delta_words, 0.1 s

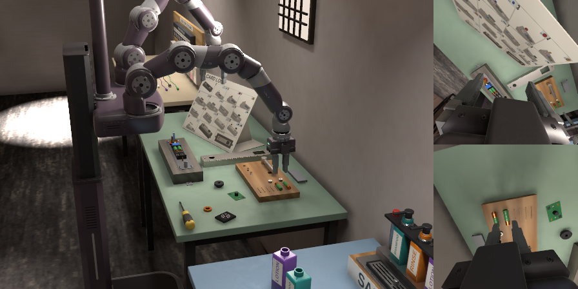R 233 831 1808, 1 100 0, -97 1 -25, 27. L -17 623 2306, 0 100 -1, 88 0 -47, 94. Base. Camera 938, 0 38 93, 100 0 0

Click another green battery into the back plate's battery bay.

R left 3 down 22 away 6 tipaway 0 L right 2 tipaway 0 B500500500
